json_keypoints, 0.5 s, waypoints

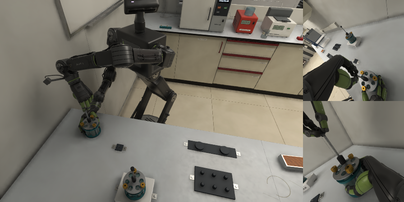R 515 85 36, 30 88 -36, 95 -28 12, 71, tips 15 11 124, 21 104 125, 4 91 126, -13 94 122, -27 93 108. L 514 84 202, 0 -1 -100, -4 -100 1, 5, tips 15 -36 124, 24 -56 126, 6 -55 125, -10 -40 60, -21 -40 54. Base. Camera 726 740 824, -54 -49 -69, -68 73 1
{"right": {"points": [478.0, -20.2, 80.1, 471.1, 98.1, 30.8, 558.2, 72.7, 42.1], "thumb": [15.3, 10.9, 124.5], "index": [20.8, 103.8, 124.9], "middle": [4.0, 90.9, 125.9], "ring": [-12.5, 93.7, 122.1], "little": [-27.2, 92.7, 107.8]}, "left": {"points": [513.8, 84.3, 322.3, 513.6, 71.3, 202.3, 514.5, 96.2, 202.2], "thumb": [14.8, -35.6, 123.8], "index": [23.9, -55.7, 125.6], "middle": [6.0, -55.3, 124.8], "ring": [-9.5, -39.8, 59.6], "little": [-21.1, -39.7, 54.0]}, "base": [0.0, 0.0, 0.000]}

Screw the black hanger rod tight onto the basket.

{"right": {"points": [477.9, -20.0, 80.6, 478.2, 96.0, 31.7, 551.0, 74.8, 41.6], "thumb": [14.5, 35.5, 121.3], "index": [22.2, 93.5, 128.0], "middle": [3.8, 82.3, 124.9], "ring": [-12.5, 89.6, 122.1], "little": [-27.1, 92.8, 107.7]}, "left": {"points": [514.0, 84.3, 322.3, 510.9, 74.1, 202.3, 516.8, 93.2, 202.2], "thumb": [16.9, -49.3, 119.5], "index": [21.9, -46.6, 122.4], "middle": [5.5, -49.5, 122.0], "ring": [-10.5, -41.5, 56.9], "little": [-21.1, -40.7, 52.0]}, "base": [-0.1, 0.1, 0.000]}
